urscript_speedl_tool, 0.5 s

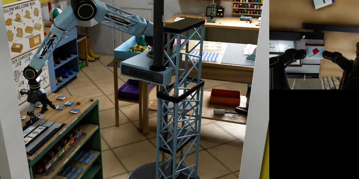R -561 917 1751, 0 100 3, 34 -2 94, 41, tips 0 -33 158, 30 117 164, 0 32 160, -30 114 166. Base. Camera 978, 0 40 92, 100 1 0

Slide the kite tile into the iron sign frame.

speedl(in_tool([-0.003, 0.002, 0.055, 0.00, 0.13, 0.02]), a=5)
rq_move(211)
set_thumb([0.000, 0.000, 0.000])
set_index([0.000, 0.000, 0.000])
set_middle([0.000, 0.000, 0.000])
set_ring([0.000, 0.000, 0.000])
set_base([0.000, 0.000, 0.000])
